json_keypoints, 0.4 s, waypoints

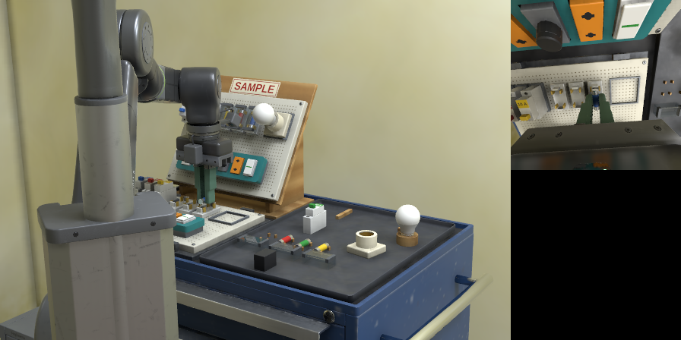R 534 -319 62, 0 1 -100, -84 -54 0, 10. Base. Camera -986 140 547, 90 -34 -26, -36 -93 -2
{"arm": {"points": [534.9, -320.0, 182.0, 547.1, -311.1, 62.0, 521.7, -327.6, 62.1]}, "base": [0.0, 0.0, 0.000]}

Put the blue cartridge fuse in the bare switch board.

{"arm": {"points": [535.2, -319.1, 178.9, 543.2, -313.0, 58.9, 526.4, -323.9, 58.9]}, "base": [-0.1, 0.2, 0.000]}
